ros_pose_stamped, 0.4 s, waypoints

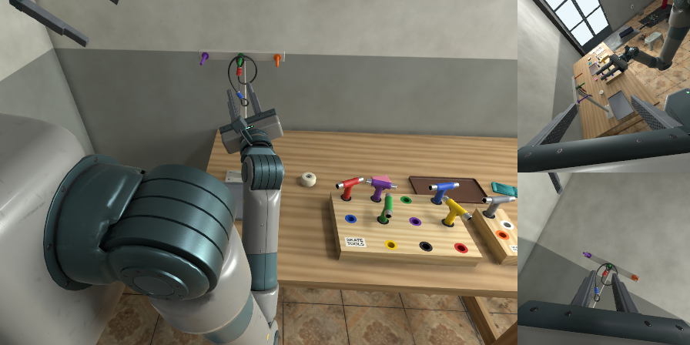R 598 -192 1178, 91 36 20, 29 -91 30, 38. L 553 102 1348, 15 -77 -62, -91 13 -38, 128. Camera -123 -355 1535, 76 12 -64, 16 -99 1
right_pose: {position: {x: 0.5984, y: -0.1921, z: 1.1782}, orientation: {x: -0.596, y: -0.215, z: -0.773, w: 0.024}}
right_gripper: {position: 0.0377}
left_pose: {position: {x: 0.5528, y: 0.1017, z: 1.3476}, orientation: {x: 0.530, y: -0.728, z: 0.395, w: 0.181}}
left_gripper: {position: 0.1280}

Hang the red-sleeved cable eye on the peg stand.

right_pose: {position: {x: 0.5885, y: -0.1938, z: 1.1782}, orientation: {x: -0.594, y: -0.215, z: -0.775, w: 0.024}}
left_pose: {position: {x: 0.5533, y: 0.1008, z: 1.3474}, orientation: {x: 0.530, y: -0.729, z: 0.395, w: 0.180}}
